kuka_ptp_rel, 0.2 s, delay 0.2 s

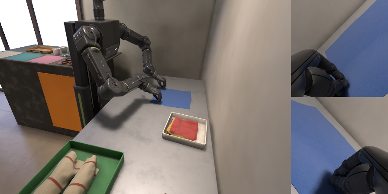R joints 39 27 -86 105 -10 -67 80, 457 -5 812, 24 6 -97, 95 22 25, 0, tips 12 45 101, 19 44 105, 4 41 105, -11 38 102, -23 40 91. L joints 53 56 -104 114 -12 -56 102, 457 202 812, 24 -1 -97, -97 6 -24, 0, tips 11 -47 101, 17 -43 105, 2 -38 104, -10 -38 102, -23 -40 92. Torso joints 780. Base. Camera 611 -1012 1383, -21 85 -48, 97 25 3

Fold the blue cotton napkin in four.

R: PTP_REL {A1 -0.37, A2 2.47, A3 0.05, A4 1.52, A5 0.00, A6 0.34, A7 0.33}
L: PTP_REL {A1 -0.55, A2 -1.99, A3 0.19, A4 0.11, A5 0.04, A6 -1.52, A7 -0.17}
L: GRIP(0.2)
